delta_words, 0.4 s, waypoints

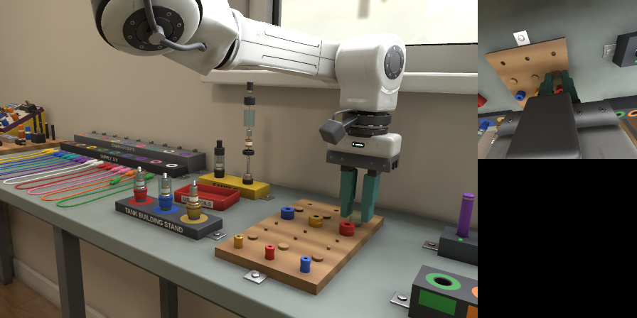R 188 207 549, -1 100 0, 80 0 -59, 21. Base. Camera 246, 0 23 97, 100 -2 0

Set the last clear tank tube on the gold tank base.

R left 27 up 54 away 2 tipaway 0 close 2 B500500500
